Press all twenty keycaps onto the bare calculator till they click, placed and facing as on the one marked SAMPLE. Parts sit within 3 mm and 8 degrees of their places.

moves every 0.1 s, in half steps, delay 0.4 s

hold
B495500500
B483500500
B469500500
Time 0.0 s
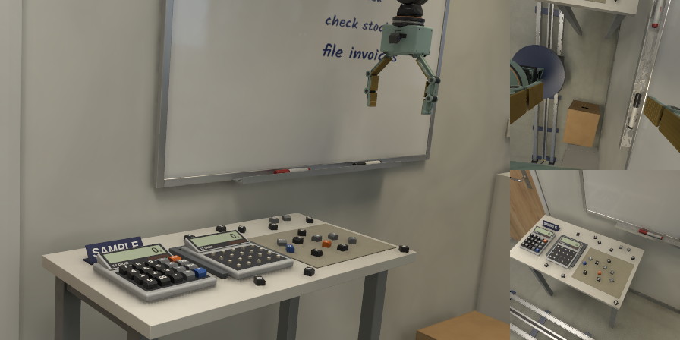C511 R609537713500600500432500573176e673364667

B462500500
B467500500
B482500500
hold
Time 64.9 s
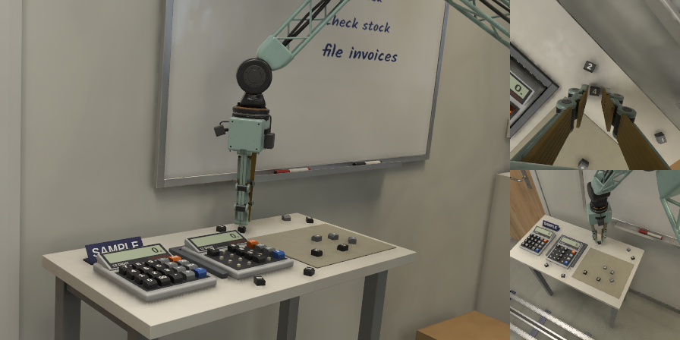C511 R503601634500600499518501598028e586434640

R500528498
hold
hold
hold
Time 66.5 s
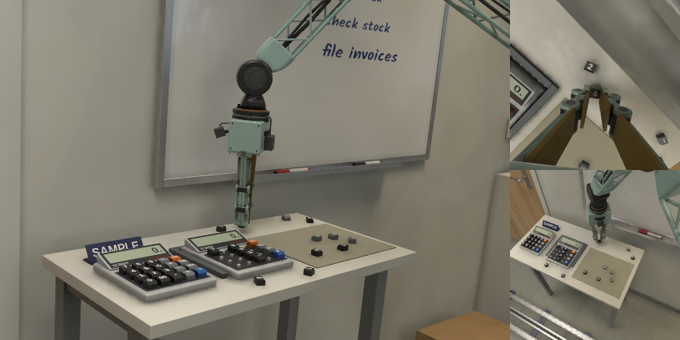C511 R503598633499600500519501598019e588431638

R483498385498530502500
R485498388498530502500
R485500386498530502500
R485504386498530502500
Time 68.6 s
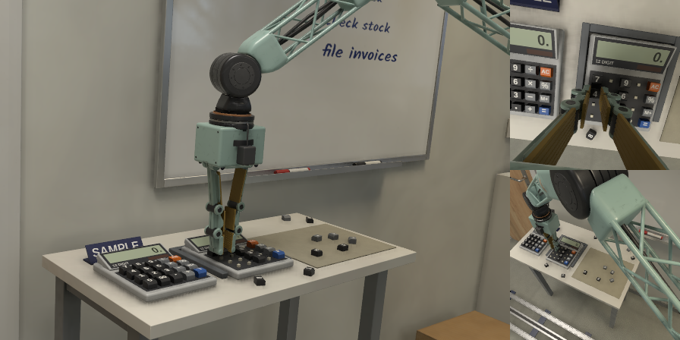C511 R493599566500600500574500568019e586449599

hold
hold
R500500500500500498510
R500500500500500500509
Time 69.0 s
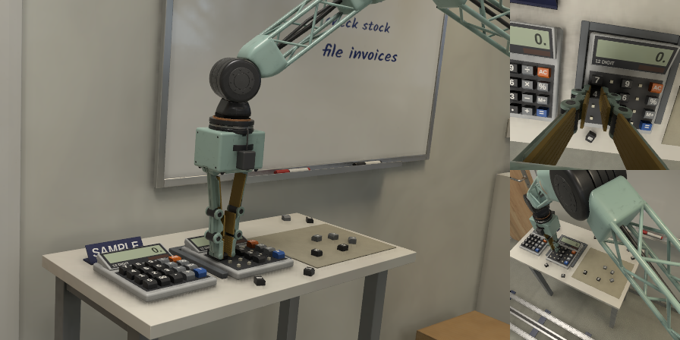C511 R493601566500600500574500568019e586450599

hold
hold
R500488500
R500464500
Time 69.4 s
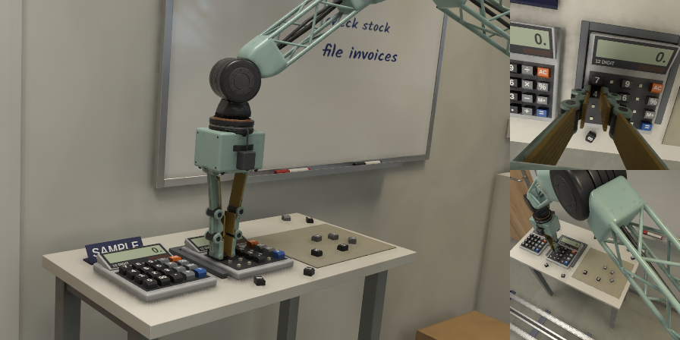C511 R493601566500600500574500568020e585451599

R516452499500496500500
R547462500500490500500
R579484500500482498500
R601496501502478498500
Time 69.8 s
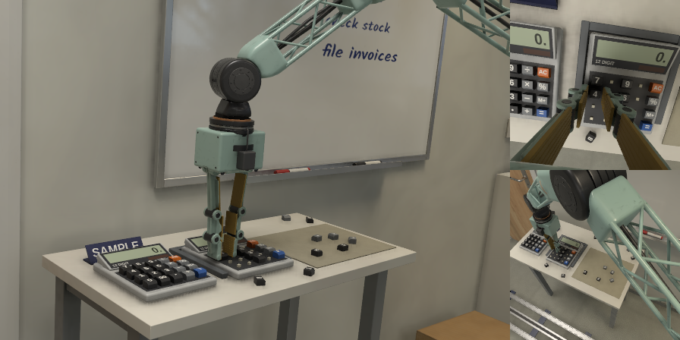C511 R493600566500600500574500568028e586449599

R614506499502474498500
R618516498500474498500
R614516499501474496500
R603512502501476496500
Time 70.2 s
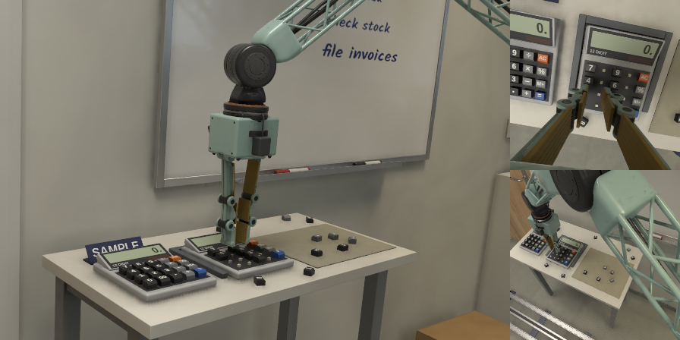C511 R504593566499600499567501574028e594435599

R585516501501482494500
R559530500501488494500
R531536499501492494500
R514522500
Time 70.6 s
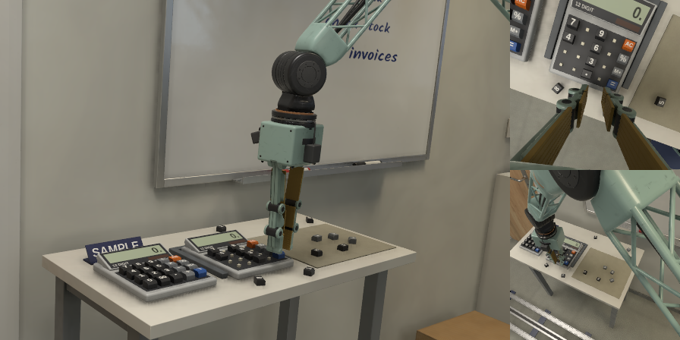C511 R528596566498600499552502585028e604423597

R502504500500500498500
hold
hold
R500518498
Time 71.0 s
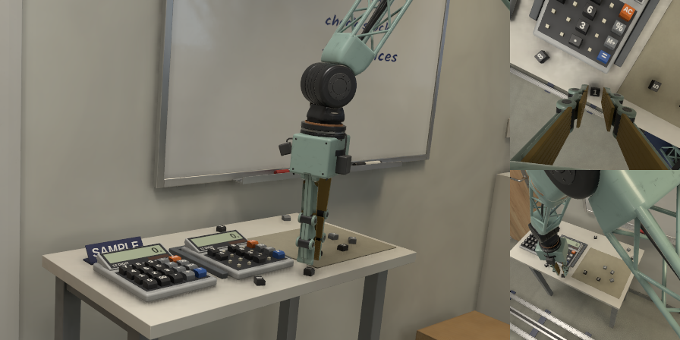C511 R539601566499600500545501589028e605423595

R500532498
R498528498
hold
R500498500
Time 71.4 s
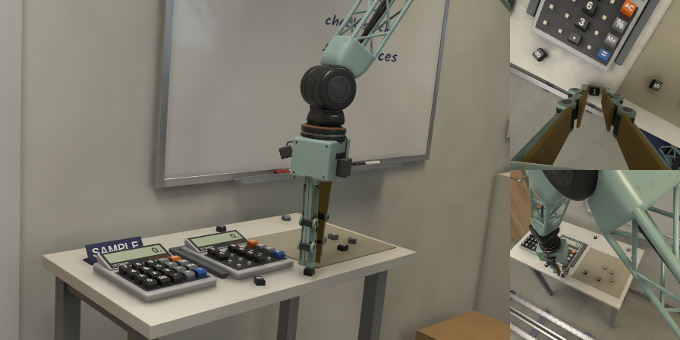C511 R539602566500600500545500589028e604424595

hold
R500500500500500500472
R500500500
hold
